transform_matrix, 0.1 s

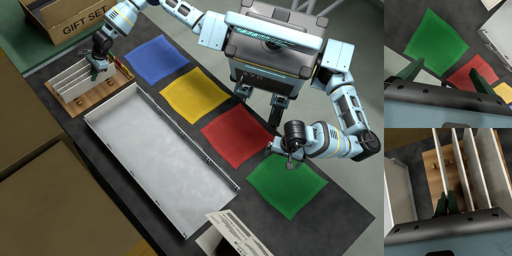R 311 -766 84, 43 -23 -87, -48 -88 0, 5. L 469 170 207, 0 0 -100, 0 -100 0, 110. Base. Camera 1140 69 1479, -46 -18 -87, -36 93 0
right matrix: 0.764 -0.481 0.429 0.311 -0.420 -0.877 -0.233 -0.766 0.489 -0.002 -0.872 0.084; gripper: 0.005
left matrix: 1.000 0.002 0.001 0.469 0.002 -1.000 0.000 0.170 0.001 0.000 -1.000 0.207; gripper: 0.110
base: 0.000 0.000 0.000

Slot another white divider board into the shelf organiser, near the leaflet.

right matrix: 0.763 -0.481 0.431 0.312 -0.420 -0.877 -0.234 -0.764 0.490 -0.003 -0.871 0.115; gripper: 0.000
left matrix: 1.000 0.002 0.001 0.469 0.002 -1.000 0.000 0.171 0.001 0.000 -1.000 0.207
